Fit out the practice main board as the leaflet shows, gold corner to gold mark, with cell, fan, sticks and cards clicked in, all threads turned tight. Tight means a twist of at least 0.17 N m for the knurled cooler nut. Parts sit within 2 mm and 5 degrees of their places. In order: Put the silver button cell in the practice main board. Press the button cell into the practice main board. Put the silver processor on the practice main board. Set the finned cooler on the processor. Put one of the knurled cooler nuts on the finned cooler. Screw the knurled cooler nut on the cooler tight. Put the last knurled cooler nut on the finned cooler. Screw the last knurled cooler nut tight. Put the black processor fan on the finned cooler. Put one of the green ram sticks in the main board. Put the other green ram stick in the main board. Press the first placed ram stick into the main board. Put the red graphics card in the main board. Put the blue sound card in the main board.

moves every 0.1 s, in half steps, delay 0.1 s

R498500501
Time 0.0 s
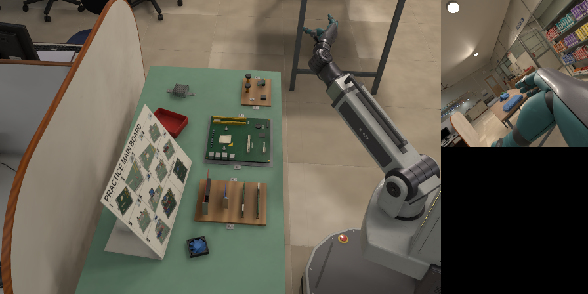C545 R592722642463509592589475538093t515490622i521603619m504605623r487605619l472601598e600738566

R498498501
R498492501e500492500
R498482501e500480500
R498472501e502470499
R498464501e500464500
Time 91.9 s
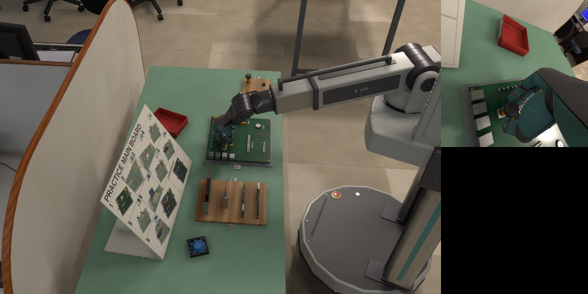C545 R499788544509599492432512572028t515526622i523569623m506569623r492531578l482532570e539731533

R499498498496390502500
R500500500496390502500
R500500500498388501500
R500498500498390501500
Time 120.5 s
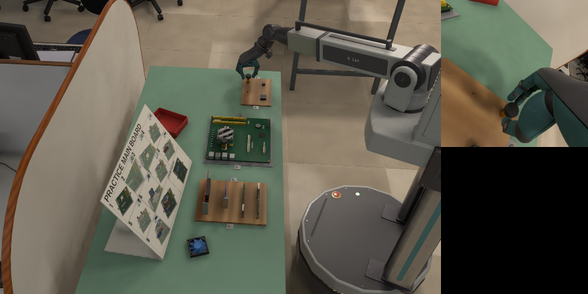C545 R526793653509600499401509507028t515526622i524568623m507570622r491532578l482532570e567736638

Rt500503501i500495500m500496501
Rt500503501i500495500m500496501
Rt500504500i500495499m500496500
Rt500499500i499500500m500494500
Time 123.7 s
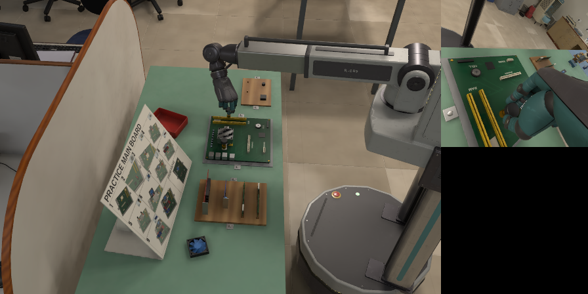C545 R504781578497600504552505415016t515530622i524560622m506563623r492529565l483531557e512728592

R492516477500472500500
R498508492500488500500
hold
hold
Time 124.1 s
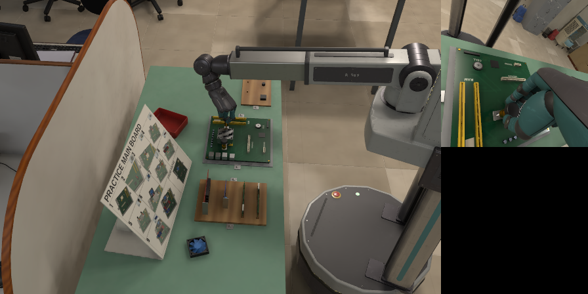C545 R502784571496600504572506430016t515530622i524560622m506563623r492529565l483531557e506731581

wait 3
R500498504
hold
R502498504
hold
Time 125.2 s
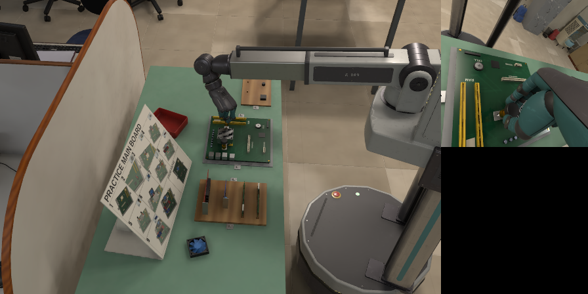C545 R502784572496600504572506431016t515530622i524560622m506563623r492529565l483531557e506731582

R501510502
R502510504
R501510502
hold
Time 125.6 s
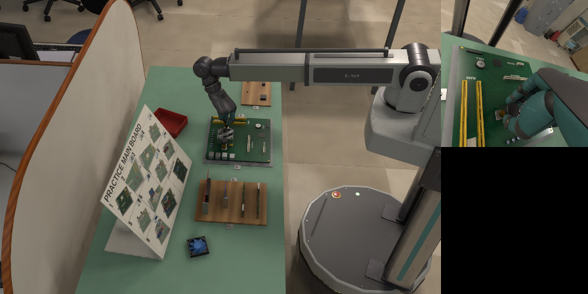C545 R502787572497600505573506432016t515530622i524560622m506563623r492529565l483531557e505733581

Rt505524491
R499500503
hold
R499500503499504498500t504526489i497487496m499487494
R499500503499526498500t505527488i497486496
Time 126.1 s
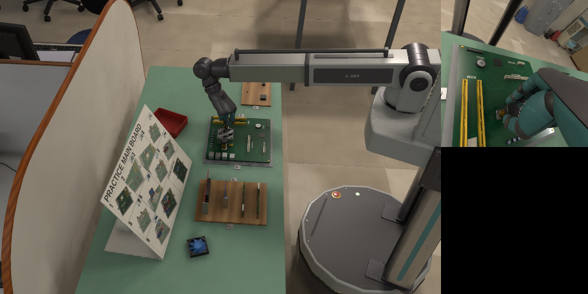C545 R502788572497600505572506431016t515530622i525560622m506563623r492529565l483531557e505733581

R501500502500552500500m500486494
R501500502501580502500
R501500502500602500500
R499500503498614501500
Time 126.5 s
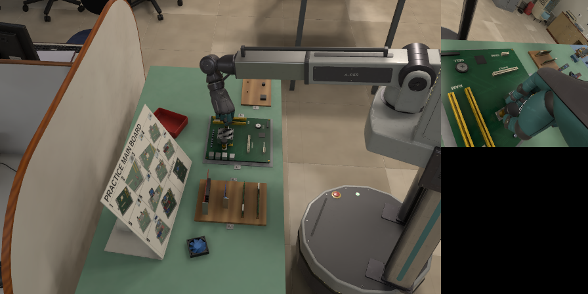C545 R502788571499600506535506407016t515531622i525560622m507563623r492529564l483531557e511733586

R499500503499614503500
R501500502501616502500
R501500502500614500500
R499500503500618500500
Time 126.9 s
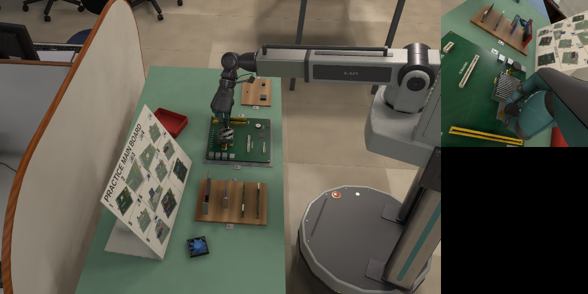C545 R501788571504600505454506411016t514530622i525560622m507563623r492529564l483531557e530733589

R502502504501616502500
R502502504501614502500
R502502504503614501500
R502502504503612501500
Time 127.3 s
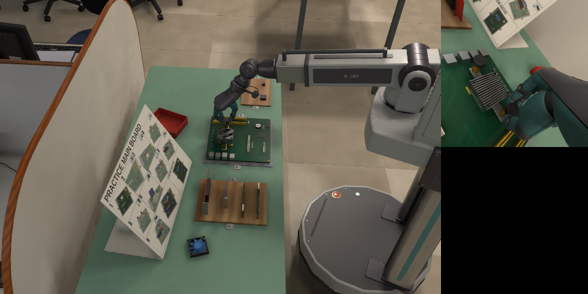C545 R501788571506600499403506477015t515531622i525560622m507563623r492529564l483531557e547732579

R502502504503606501500
R502502504503608501500
R502502504503612501500
R502500504503616501500
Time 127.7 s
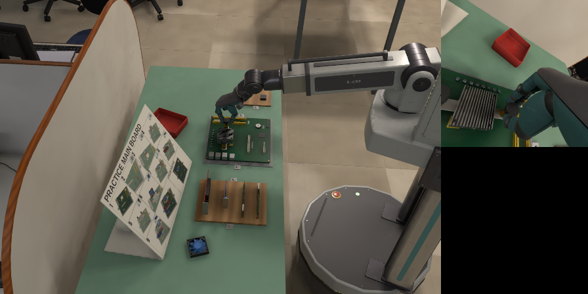C545 R501788571504600495416506553016t515531622i525560622m507563623r492529564l483531557e550732563

R502500504504614498500
R502502504504614498500
R502500504502614499500
R501500502502616499500
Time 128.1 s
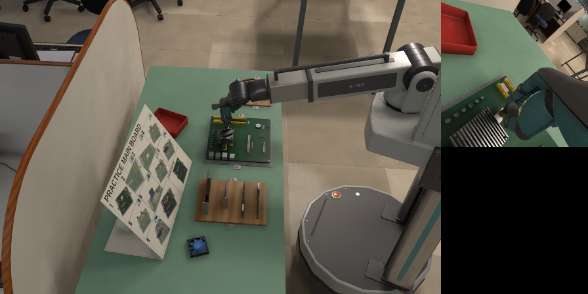C545 R501788572499600495484505599016t516530622i525560622m507563623r492529564l483531557e537733550

R501500502501614497500
R501500502499616498500
R501500502499612498500
R501500502501598497500
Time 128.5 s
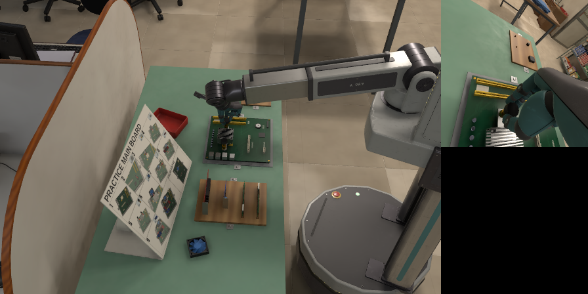C545 R501788572495600497563506577016t516530622i525560622m507562623r492529564l483531557e517733549

R501500502501576497500
R501500502500544500500
hold
hold
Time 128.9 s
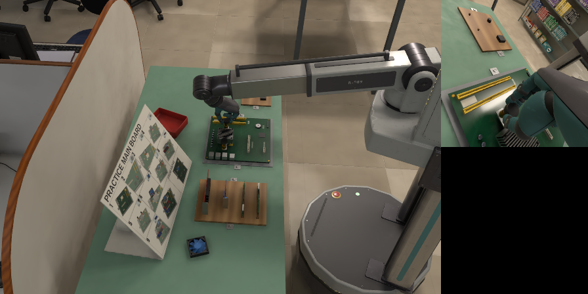C545 R502788572495600500591505540016t515530622i525560622m507562623r492529564l483531557e505734556

Rt505524491i497488497m498488495
R499498503t502510497i498495499m499495498r500500499
Rt500499500i500501500m501500500r500500501l500500499
R501498502500494500500m501501500r499500500l500500499
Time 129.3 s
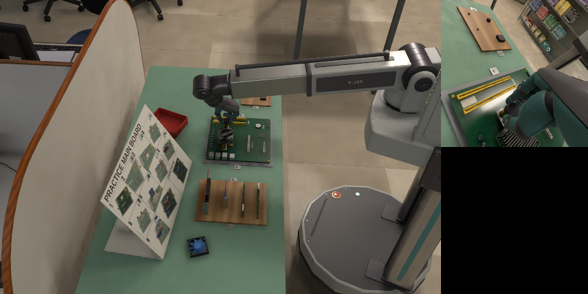C545 R501788572495600500591505541016t515530622i525560622m506562623r492529564l483531557e505734557

R501498502500474500500m501501500r500500499l500500501
R499500503498450501500t500500499i500501500m500501500r500500499l500500501
R499500503498420501500t500499499i500502500m500502499
R498500501498398501500t499495499i500507500m500506499r500500503l500500502
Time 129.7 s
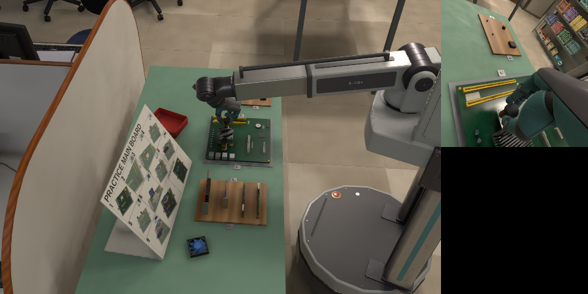C545 R501788572495600498578506563021t516527622i525562623m508565623r492528565l483531556e508733554

R498498501498386501500t499496500i499508500m499506499r500500505l500500508
R498498501498384501500t499498500i499506500m499503500r499502509l500500505
R501498502498386501500t500501501i499502500l500501507
R501500502498384501500t500502500r500501505l500500503
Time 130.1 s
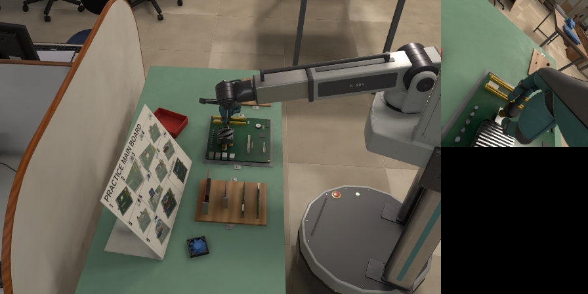C545 R501788572499600493507507600031t515524621i524570623m507570622r492529572l482531562e526733548

R498500501498386501500r500501505l500501508
R498500501498384501500t500501500r500501503l500501502
R500500500498384501500r500501503l500501505
R500500500496386502500
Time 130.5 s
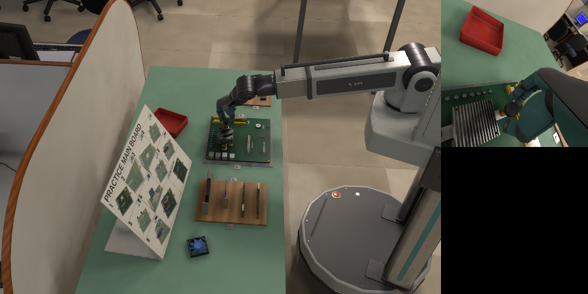C545 R501788571506600495430508571029t515525622i524569623m507570623r492531577l482532568e543732555

R498498501496386502500
R499498503498384501500
R499498503497386499500
R498498501497386499500
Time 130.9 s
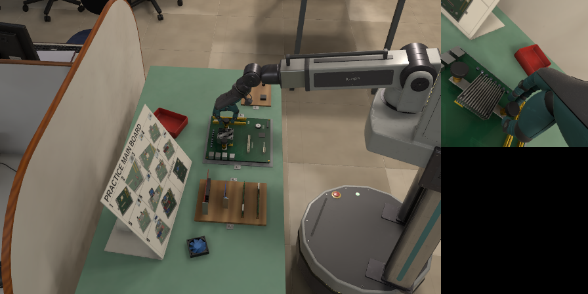C545 R502788571510600501401510496028t515526622i524569623m507570623r492531579l482532570e549732570

R500498500497386499500
R500498500497384499500
R501498502497384499500
R501498502497384499500
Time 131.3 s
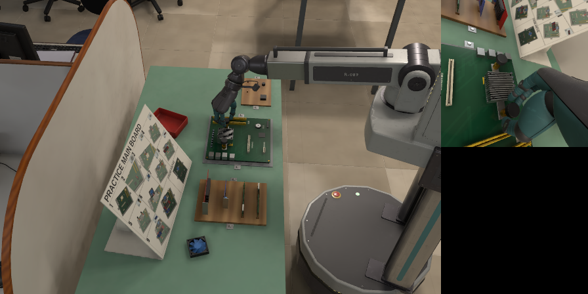C545 R502787571506599509437511423028t515526622i524569623m507570623r492531579l482532570e539731583

R501500502499386498500
R499500503499386498500
R500498504499386498500
R502498504501384497500
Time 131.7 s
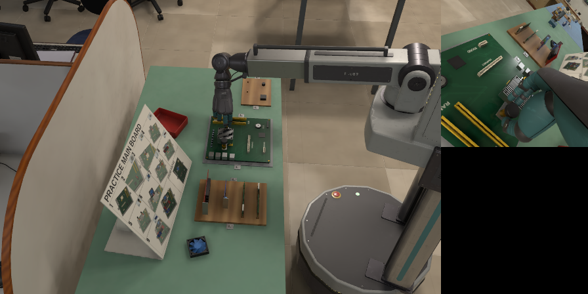C545 R502788571497599512515512402028t515526622i524569623m507570623r492531579l482532570e522732587

R502498504501386497500
R500500504501390497500
R499500503499406498500
R499498503500428500500
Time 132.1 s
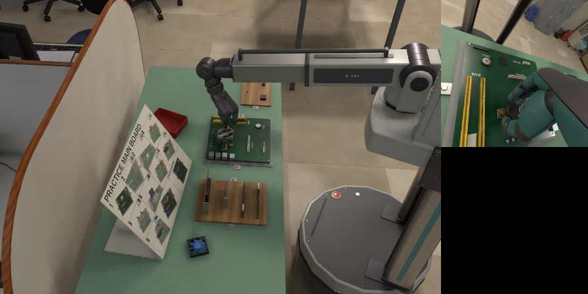C545 R502788572490599507582513444028t515526622i524569623m507570623r492531579l482532570e508732578

R501498502502460499500
hold
hold
hold
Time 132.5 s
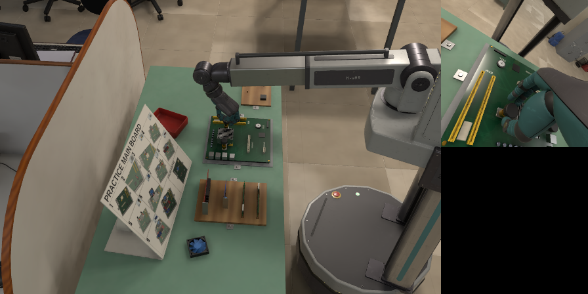C545 R502787572488599505593513466028t515526622i524569623m507570623r492531579l482532570e505732572

Rt500503500i500496500m500497500
Rt500505500i500495500m500496500
Ri500494500m500496500
Rt500499500i500494499m500496500
Rt500499500i500495499m500496500
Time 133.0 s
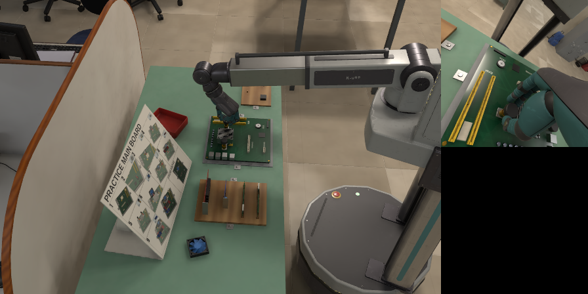C545 R502787572488599505593513466022t515528622i524565623m506566623r492531579l482532570e505732572

Ri500495499m500496500
Rt500502499i500502500m499500500
Rt501512496i499497499m500496498r500500497l500500499
Rt502522493i498492498m499491496r500499496l501499497
Rt503527489i498487496m499487494l501499496
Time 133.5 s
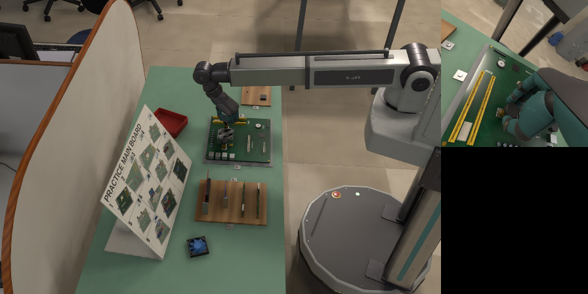C545 R502787572488599505593513466020t515528622i524562622m506564623r492531578l482532570e505732572

R501498502500514500500t503525490i498488497r500499496l502499496
R501498502498540501500t503525490i498488497m500487495r500499496l502499496
R500500500498570501500r500499496l501500496
R500500500500598500500t503525490r500499496l501499496
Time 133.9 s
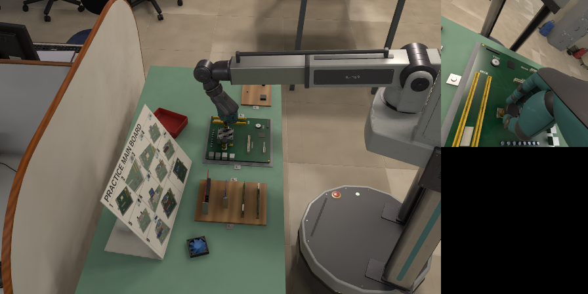C545 R502787572489599507585512448016t515530621i524561623m506563622r492530573l484530564e506732575

R500500500500614500500r500499496l501500496
R497500499501620502500m499487494r500499496
R497500499501622502500r500499496l500500498
R498500501499620503500r500499496l500500498
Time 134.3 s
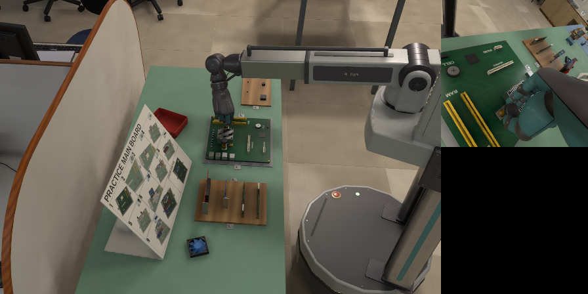C545 R502787571498599513519513403016t514530622i524560622m506562622r492529569l484530560e516732585

R496500502499622503500
R497500504501620502500r500500496l500501499
R497500504501620502500
R498500505503620501500
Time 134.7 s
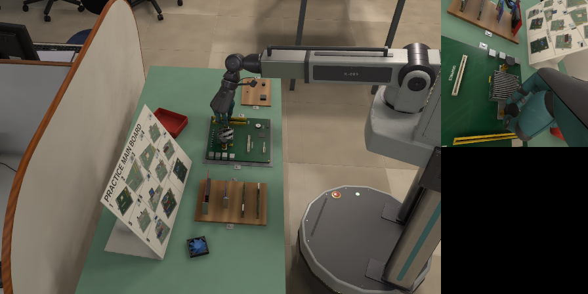C545 R501787571509599509435513425016t514530622i524560622m505562622r492528566l484531557e534731585

R498500505503618501500
R500500504503620501500
R501500506503618501500
R501500506503620501500
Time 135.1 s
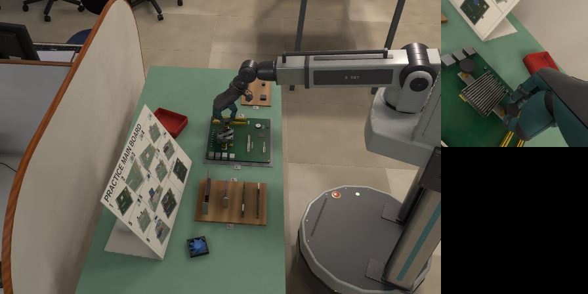C545 R501787571513599499401513502016t514530622i524560622m505563622r492528565l483531557e546731573

R503500505504618500500
R503500505504622500500
R503500505504620498500i497487496r499501498
R503500505504620498500
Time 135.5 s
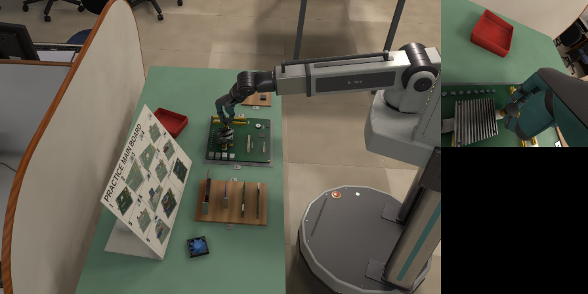C545 R501787571507599489438513577016t515530622i524561623m505563622r492528565l483531557e544731558

R505500504504622498500
R505500504501620497500
R505500504501620497500
R504500503501618497500
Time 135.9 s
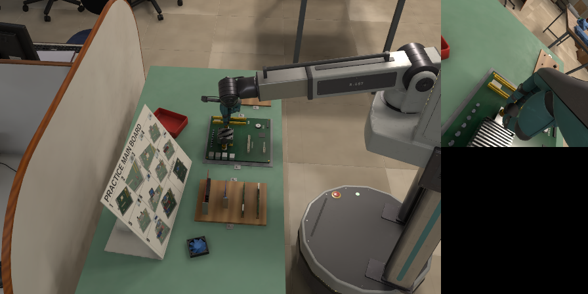C545 R501787572496599488521513597016t516530622i523561623m505562622r492529565l483531557e528731551

R504500500499618498500
R504500500500618500500
R503500501499606498500t501524490m500488495r500500498
R503500501499586498500
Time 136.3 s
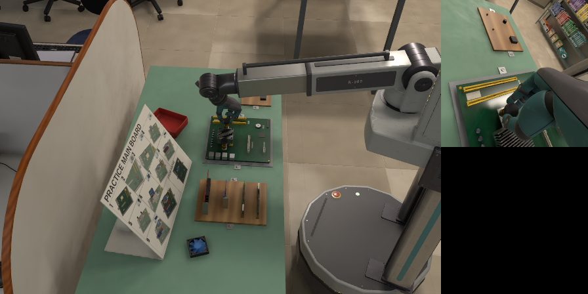C545 R501788572488599495588513546016t516530622i523561623m505562622r492529565l483531557e511732556

R503500501499556498500
R501500502500526500500
hold
hold
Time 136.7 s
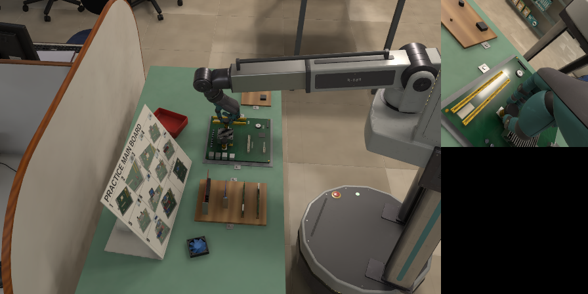C545 R502788572488599499598512513016t515530622i523561622m505562622r492529564l483531557e506732563

Rt501519493i499490497m500491496
R501500502500496500500t500507498i500497499m500497499r500500499l501500500
Rt500499500i500501500m500501500r499500500l499500500
R501500502500496500500r499500500l500500501
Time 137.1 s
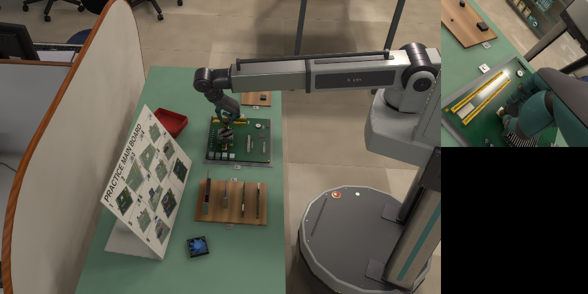C545 R502788572488599499598512514017t515529622i524561622m505563623r492529564l483531556e506732563

R501500502498476501500i499501500m500501500r500500499l500500501
R499500503498450501500t500500499i500501500m500501500r501500500l501500500
R497500504500422500500t499498500i500503500m500503500
R497500504500400500500t499496500i500504500m500505500
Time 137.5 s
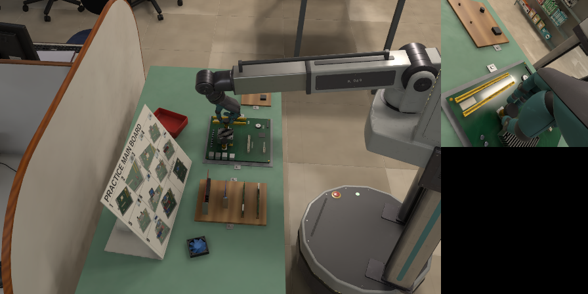C545 R502788572488599495592513538021t515527622i523564623m505564623r492529565l483531557e508732560

R499498503500390500500t499497500m500503500
R497498504500388500500r499500502l500500502
R496500502500388500500t500501500i500502500m500501500r499500503l500499505
R496500502501388502500m501501500r499502509l500500509
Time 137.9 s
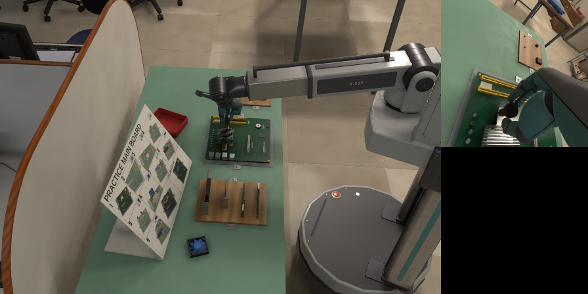C545 R501788572496599488537513592028t514524622i523567623m505568623r492529566l483531557e520732552

R498498501501388502500l500500506
R498498501501388502500r500501505l500501504
R498500501499388503500r500501503l500500502
R498500501498388501500r500501503l500501502
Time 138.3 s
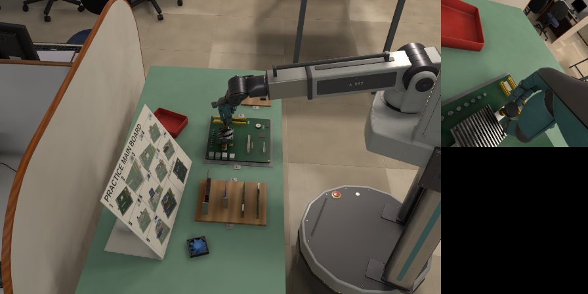C545 R501788571506599489458512590028t515525622i523568623m506569623r492530574l483531564e536731553

R500498500498386501500r500501503l500501506
R500498500499388503500
R500498500497390504500
R499500503496388502500l500501502
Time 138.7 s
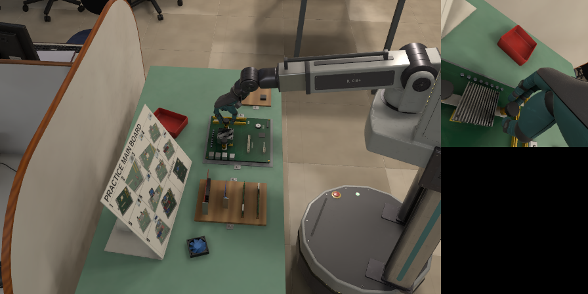C545 R501788571513599497405513530028t515525622i523568623m506569623r492531578l482532569e547731563

R499498503496388502500
R499498503498388501500
R501498502498388501500
R501500502496388500500
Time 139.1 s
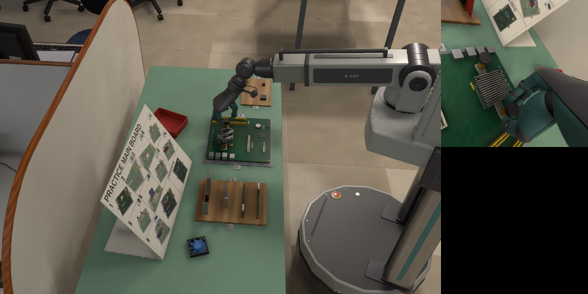C545 R502788571511599508414513451028t515525622i523568623m506569623r492531578l482532570e544731577

R501498502496386500500
R499498503497388499500
R500498504497388499500
R502498504497388499500
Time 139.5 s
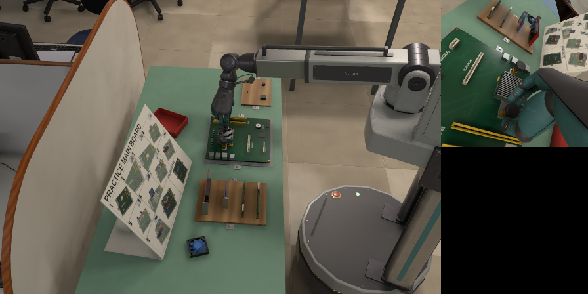C545 R502788571502599513478513403028t515525622i523568623m506569623r492531578l482532570e530731586

R502500504499390498500
R500500504499388498500
R500498504499388498500
R501498506501392497500
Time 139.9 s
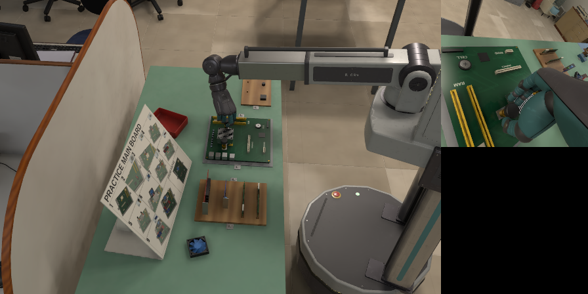C545 R502788571492599510555513418028t515525622i523568623m506569623r492531578l482532570e514732583

R500500504501408497500
R499500503501430497500
R499498503499462498500
R499498503500488500500
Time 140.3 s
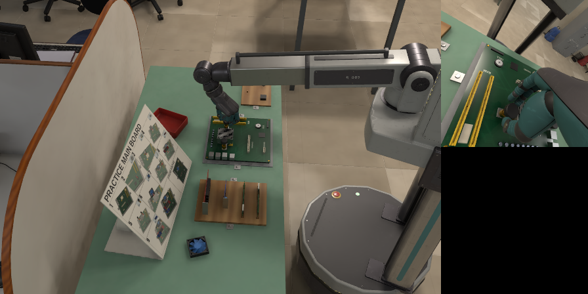C545 R502788572488599505592512464028t515525622i523568623m506569623r492531578l482532570e506732573

hold
hold
Rt500502500m500499500
Rt500505500i500497500m500495500
hold
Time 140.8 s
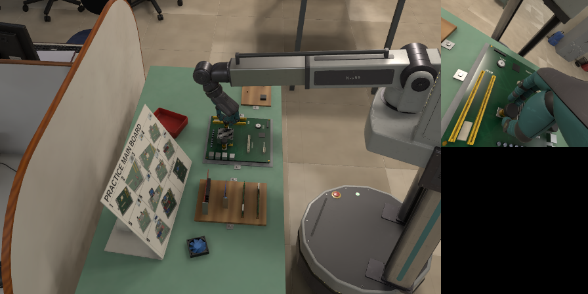C545 R502787572488599505593513466027t515526622i523568623m506569623r492531578l482532570e505732572

Rt500505500m500495500
Rt500499500i500497500m500495500
Ri500497500m500500499
Ri500497500m500501500
